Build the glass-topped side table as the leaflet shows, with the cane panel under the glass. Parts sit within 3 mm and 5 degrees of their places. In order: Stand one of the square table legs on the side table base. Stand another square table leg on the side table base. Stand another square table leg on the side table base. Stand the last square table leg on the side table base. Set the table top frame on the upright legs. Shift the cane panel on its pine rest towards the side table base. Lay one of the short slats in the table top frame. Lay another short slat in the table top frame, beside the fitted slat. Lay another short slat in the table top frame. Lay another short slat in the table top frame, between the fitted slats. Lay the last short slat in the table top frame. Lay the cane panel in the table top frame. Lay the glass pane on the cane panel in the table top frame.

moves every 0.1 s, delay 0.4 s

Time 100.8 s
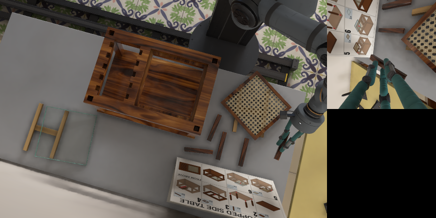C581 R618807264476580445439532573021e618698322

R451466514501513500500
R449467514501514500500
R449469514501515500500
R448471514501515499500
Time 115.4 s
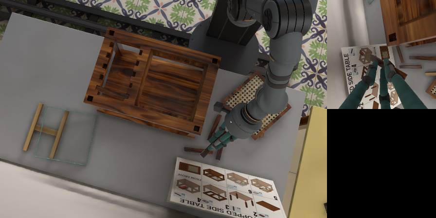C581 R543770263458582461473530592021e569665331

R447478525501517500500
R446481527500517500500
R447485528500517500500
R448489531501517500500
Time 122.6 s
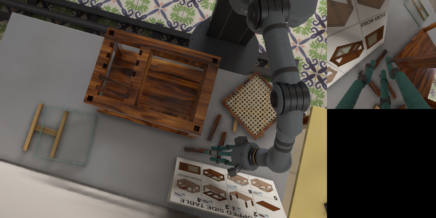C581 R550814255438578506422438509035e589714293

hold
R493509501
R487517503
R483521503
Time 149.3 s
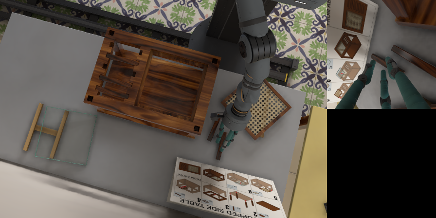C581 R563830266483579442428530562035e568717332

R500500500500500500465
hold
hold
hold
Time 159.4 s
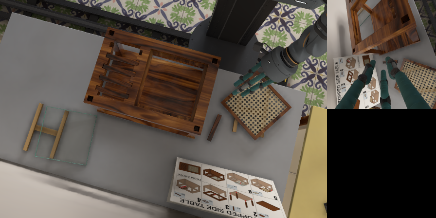C581 R569770310446577467477525594035e598656344

R492553486501484499500
R493543489500488499500
R495528492500493499500
R497512497500497499500e489512502
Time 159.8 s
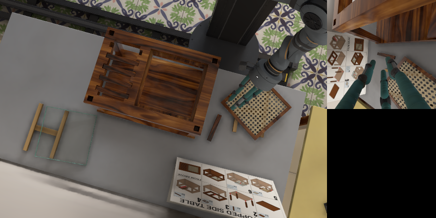C581 R569796303457578453448521583035e597680340

hold
hold
hold
R495509495
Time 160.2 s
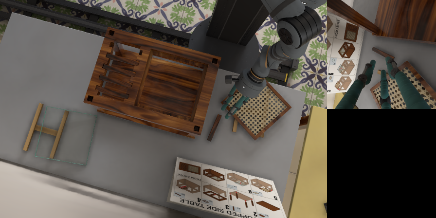C581 R567815298467578447434520572035e590698338

R490518491501500500500
R488521489
R488521488
R490519490500500500500
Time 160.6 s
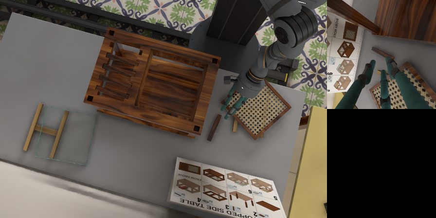C581 R566815298467578447434521572035e589698339

R492516491
R494513491500500500500
R495512492
R496509494
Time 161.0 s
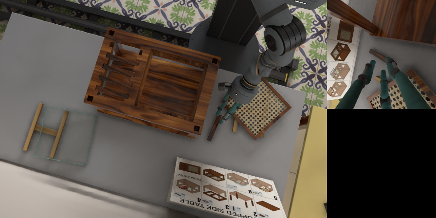C581 R562824294467579448434520572035e584706335

R497506496
R498503498
hold
hold
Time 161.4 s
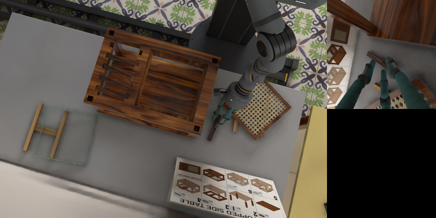C581 R559830290467579448434520572035e580713333

R500502499500500500465
hold
hold
R498501499500501501500
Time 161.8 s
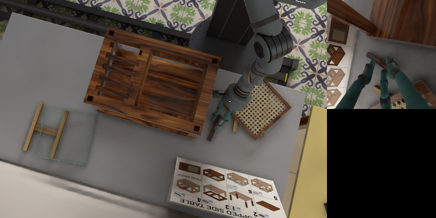C581 R558831289467579448434520572035e579714333

R500500500
hold
hold
hold
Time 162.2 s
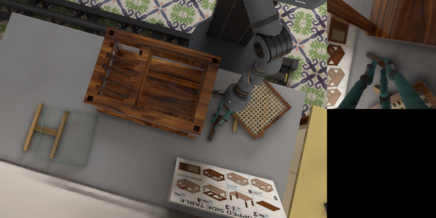C581 R558832289468579448434520572024e579715333

hold
hold
R500489500
R500477500
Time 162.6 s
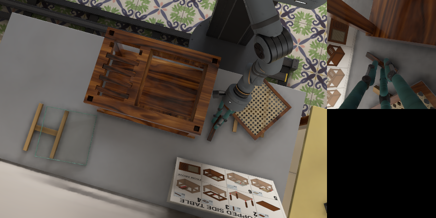C581 R558832289467579448434520573022e580715332

R503469499500503500500
R506464498500506499500
R510456497501511499500
R513448496501515499500
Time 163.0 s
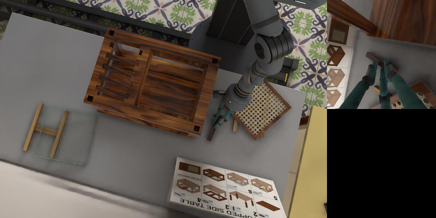C581 R558830288467579448434520572021e580713332

R514445496501517500500
R514443496501519500500
R514443497501521499500
R513443498501522499500
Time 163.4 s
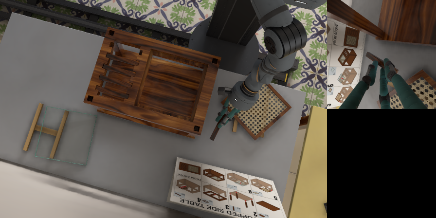C581 R561814288464580451441521578021e583697331

R509443501501522499500
R504444504501523499500e501455499
R490450513501524499500
R474458522501524498500
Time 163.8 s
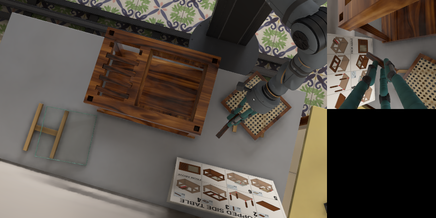C581 R567789286454581463464521591021e592672326

R460472528501523498500
R452485532501523499500
R449494532501523499500
R449498532501522499500
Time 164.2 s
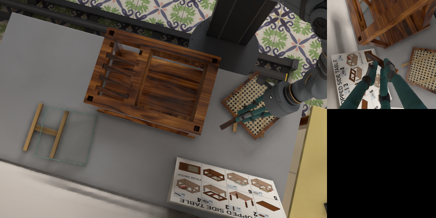C581 R568765288446582481497521598021e592652325

R449499532501520499500
R449500533501518499500
R449500533500517499500
R449499532500515499500
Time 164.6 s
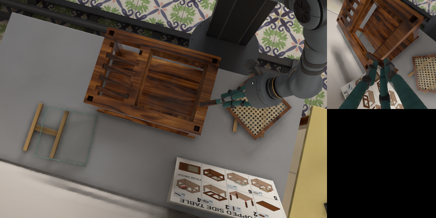C581 R549757301446584500530519593021e577644328

R450499531500510499500
R450500531500505500500
R449500531500502501500
R449500531
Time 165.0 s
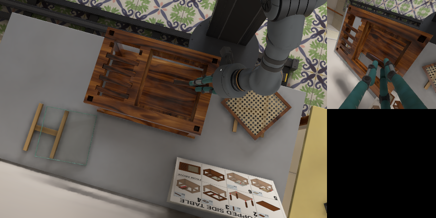C581 R526757315450585516556518581021e560642331

R449501530
R449503530
R451507530
R454510528
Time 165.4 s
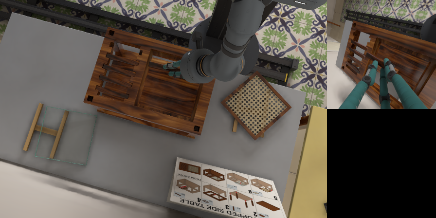C581 R504757328453586521564517575021e543641339

R462511522
R472510516
R485506508
R496502502
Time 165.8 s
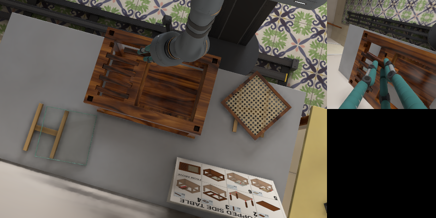C581 R482759342453586521564517575021e527642349

hold
hold
hold
hold
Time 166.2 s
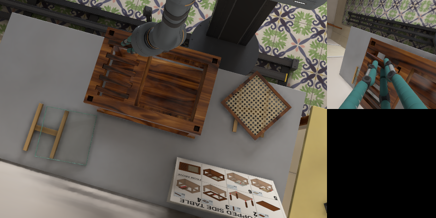C581 R470763349453586521564517575021e518646355

R502504499501500500500
R503508498
R503509497
R502508499
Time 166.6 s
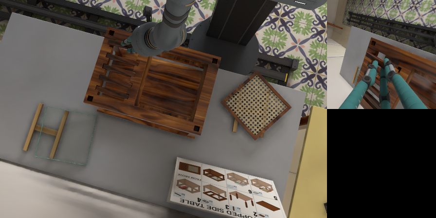C581 R470763349453586521564517575021e518646355

R500507500500499499500
R500506500e498506501
R499504500500500500500e500505504
R498503501e499505502
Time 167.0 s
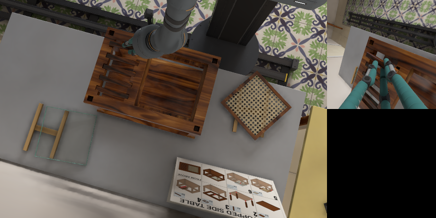C581 R471766348452585522564516575021e518648353

R497502501500500502500
R498502500
R499502500501500503500
R500503500501500504500
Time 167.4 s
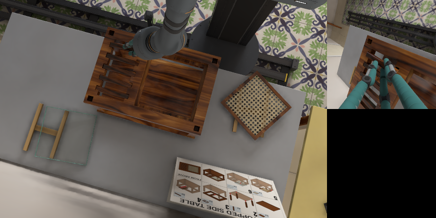C581 R471768348453585522563516576021e517651353

R500503500501500504500
R500503500501500503500
R501504500501500504500
R501504499501500505500
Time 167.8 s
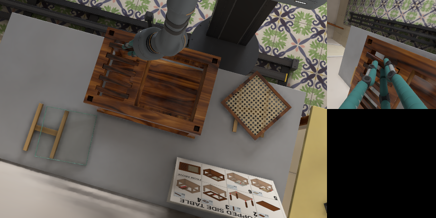C581 R470769349450584522563517576021e518653352

R501502499
hold
hold
hold
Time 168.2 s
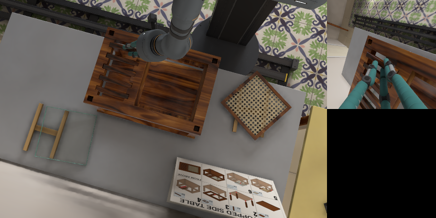C581 R470771349445580523562520576021e520656350

hold
R500500499500500500510
R500500499500500500507
hold
hold
